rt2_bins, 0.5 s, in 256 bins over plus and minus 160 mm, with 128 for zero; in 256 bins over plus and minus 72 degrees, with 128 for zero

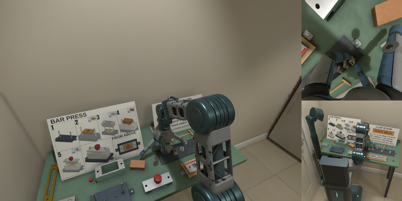R 462 -198 817, 0 0 -100, 99 -10 0, 28, tips 0 -23 158, 124 0 138, 0 23 158, -124 0 138. Base. Camera 18 120 1474, 74 -41 -53, -48 -88 0

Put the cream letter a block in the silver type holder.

0 128 128 127 128 128 128 241 128 136 128 128 128 128 128 120 128 128 128 128 128 128 128
